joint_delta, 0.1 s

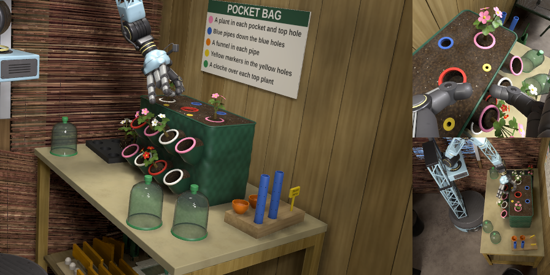R joints 48 31 16 129 75 -39 53, 494 -454 344, 9 -67 -74, -99 -16 3, 26, tips 0 -26 158, 30 123 159, 0 23 160, -30 124 158. Torso joints 610. Camera -953 -1412 682, 84 47 -27, 52 -85 11

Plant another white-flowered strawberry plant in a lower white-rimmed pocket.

R476483528551503495529499t500499500i500502498m500501500r500501499
